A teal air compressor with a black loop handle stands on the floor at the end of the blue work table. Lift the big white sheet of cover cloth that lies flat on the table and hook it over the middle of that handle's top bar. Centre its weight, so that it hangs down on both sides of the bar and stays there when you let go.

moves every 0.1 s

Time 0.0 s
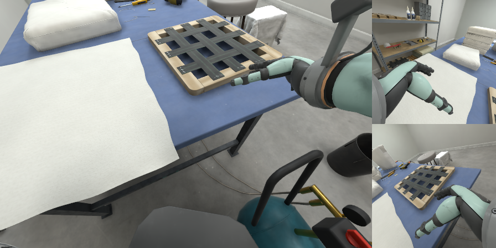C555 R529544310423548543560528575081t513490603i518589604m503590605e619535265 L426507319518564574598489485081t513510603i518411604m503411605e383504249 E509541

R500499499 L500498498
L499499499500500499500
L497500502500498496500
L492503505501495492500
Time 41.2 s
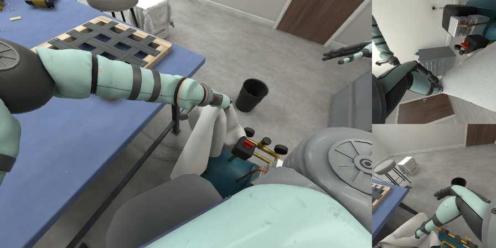C559 R614557346417555512536537586081t513490603i518589604m503590605e624520248 L539596333532567567406512533000t514470606i518459605m503457606e446533284 E475552

hold
hold
hold
hold
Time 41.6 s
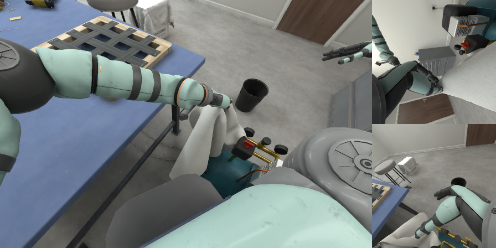C559 R614557346417555512536537586081t513490603i518589604m503590605e624520248 L539596333532567567406512533000t514470606i518459605m503457606e446533284 E475552

hold
hold
hold
hold
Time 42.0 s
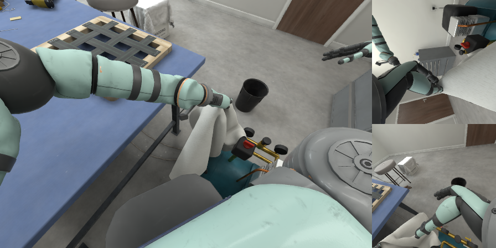C559 R614557346417555512536537586081t513490603i518589604m503590605e624520248 L539596333532567567406512533000t514470606i518459605m503457606e446533284 E475552

hold
hold
hold
hold
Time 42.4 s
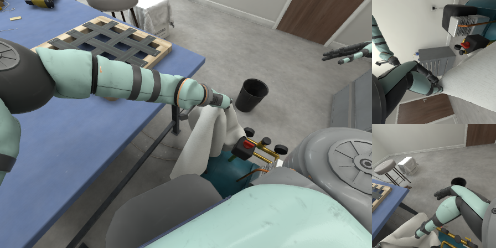C559 R614557346417555512536537586081t513490603i518589604m503590605e624520248 L539596333532567567406512533000t514470606i518459605m503457606e446533284 E475552

hold
hold
hold
hold
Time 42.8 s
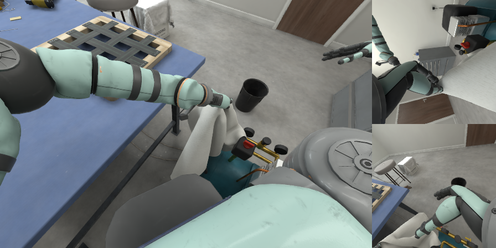C559 R614557346417555512536537586081t513490603i518589604m503590605e624520248 L539596333532567567406512533000t514470606i518459605m503457606e446533284 E475552

hold
hold
hold
hold
L506502494499500498500
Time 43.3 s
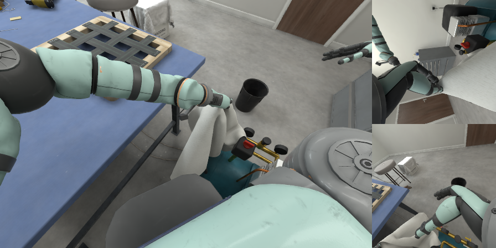C559 R614557346417555512536537586081t513490603i518589604m503590605e624520248 L539596333532567567406512533000t514470606i518459605m503457606e446533284 E475552

L514506489498501496500
L520508486498502495500
L522510484498503494500
L522513483497503495500
